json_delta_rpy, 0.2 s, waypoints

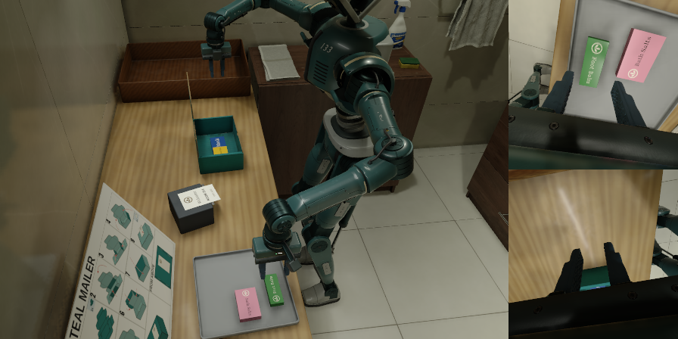R 449 -277 183, 0 0 -100, -100 -7 0, 30. L 362 618 94, 0 0 -100, 100 6 0, 52. Base. Camera 505 1235 986, -10 -75 -66, -99 13 1

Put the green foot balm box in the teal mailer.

{"left": {"position": {"x": 0.5, "y": 0.1, "z": -12.5}, "rotation": {"roll": 0.0, "pitch": 0.0, "yaw": -0.5}, "grip": 0.44}, "base": {"forward": -0.1, "left": 0.1, "turn_left": 0.0}}
